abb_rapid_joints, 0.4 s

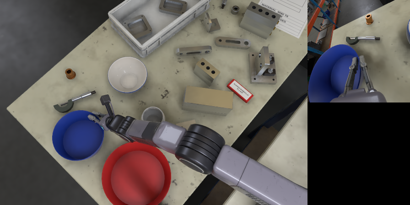R joints -16 77 67 1 -15 -167, 675 196 962, 75 22 -62, 13 -97 -19, 5. Camera 331 234 1860, 25 -23 -94, -70 -72 -1
MoveAbsJ [-16.3,76.7,67.0,0.5,-15.4,-166.6], vmax, fine, tool0;
g_MoveTo 4.6;

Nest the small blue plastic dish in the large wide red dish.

MoveAbsJ [-16.3,70.0,73.0,0.7,-14.7,-166.7], vmax, fine, tool0;
g_MoveTo 0.0;
